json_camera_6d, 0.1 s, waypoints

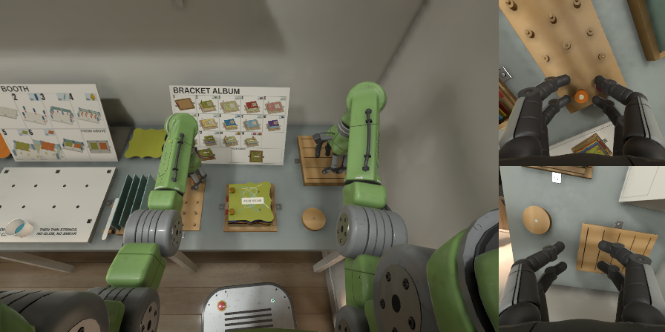R 253 -14 740, -9 56 83, -18 -83 54, 50, tips 19 -33 147, 18 33 147, -18 33 147, -18 -33 147. L -219 55 842, -9 66 74, -87 -42 27, 35, tips 18 26 146, 18 -25 147, -18 -26 146, -18 26 147. Base. Head -5 57. Camera 774, 0 -54 -84
{"right": {"position": [0.253, -0.014, 0.740], "rotation": [-0.980, 0.099, -0.170, -0.177, -0.826, 0.536], "gripper": 0.050, "thumb": [0.019, -0.033, 0.147], "index": [0.018, 0.033, 0.147], "middle": [-0.018, 0.033, 0.147], "ring": [-0.018, -0.033, 0.147]}, "left": {"position": [-0.219, 0.055, 0.842], "rotation": [-0.490, 0.620, -0.612, -0.867, -0.418, 0.271], "gripper": 0.035, "thumb": [0.018, 0.026, 0.146], "index": [0.018, -0.025, 0.147], "middle": [-0.018, -0.026, 0.146], "ring": [-0.018, 0.026, 0.147]}, "base": [0.000, 0.000, 0.000], "head": [-0.088, 0.994]}

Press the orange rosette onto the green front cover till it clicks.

{"right": {"position": [0.253, -0.014, 0.740], "rotation": [-0.980, 0.099, -0.170, -0.176, -0.826, 0.536], "gripper": 0.050, "thumb": [0.019, -0.033, 0.147], "index": [0.018, 0.033, 0.147], "middle": [-0.018, 0.033, 0.147], "ring": [-0.018, -0.033, 0.147]}, "left": {"position": [-0.218, 0.058, 0.846], "rotation": [-0.490, 0.622, -0.611, -0.867, -0.419, 0.269], "gripper": 0.029, "thumb": [0.018, 0.022, 0.146], "index": [0.018, -0.021, 0.147], "middle": [-0.018, -0.023, 0.146], "ring": [-0.018, 0.022, 0.147]}, "base": [0.000, 0.000, 0.001], "head": [-0.088, 0.994]}
